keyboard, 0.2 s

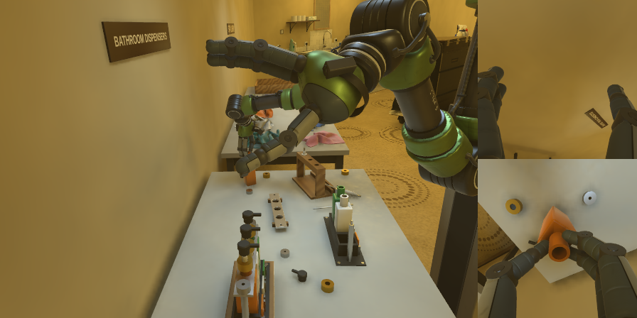R 5 511 1323, 0 100 0, -50 0 -87, 13, tips 0 -16 145, 12 14 147, -12 13 147. L -12 82 370, -98 8 -19, 19 73 -66, 126, tips 0 75 145, 12 -74 147, -12 -74 147. Base. Camera 653, -2 37 93, 100 7 0

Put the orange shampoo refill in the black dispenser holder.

R> r27 x13 thumb 0 2 -1 index 0 -2 -1 middle 0 -1 -1
